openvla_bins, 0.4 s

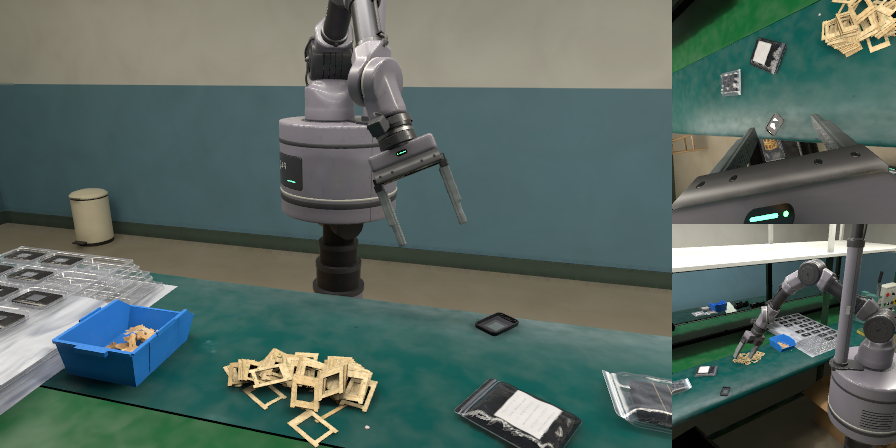R 155 6 769, 34 94 -8, -92 35 20, 92. Camera 407, 0 -95 -30

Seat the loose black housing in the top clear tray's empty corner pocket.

185 176 135 96 30 148 213
